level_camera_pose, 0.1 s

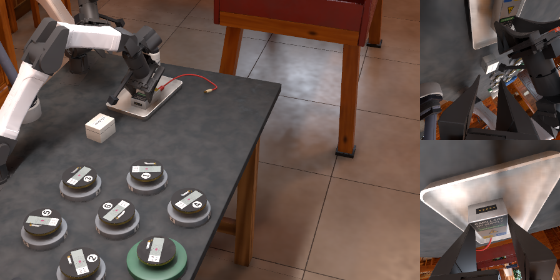R -207 1082 1705, 17 87 46, -89 -7 46, 55. L -313 958 1768, 18 69 -70, 68 -61 -42, 33. Camera 1115, 0 59 81, 100 -1 0
R448770676517587546411493546055 L422740692518569430568439458033

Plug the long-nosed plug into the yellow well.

R448771676518587546411493546045
